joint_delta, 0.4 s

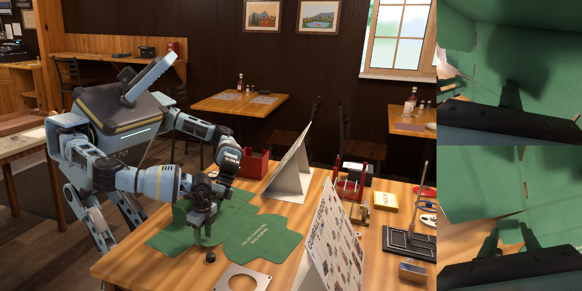R joints 118 19 -94 58 92 -82 39, 652 -151 31, -1 6 -100, 1 100 6, 46. L joints 105 25 -82 81 93 -63 50, 576 20 15, 1 -52 -86, 1 86 -52, 0. Torso joints 329. Base. Camera 1292 -989 759, -54 77 -34, 82 57 1

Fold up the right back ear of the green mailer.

R505496513495506490496498 L490491492485495504494500 B500500500
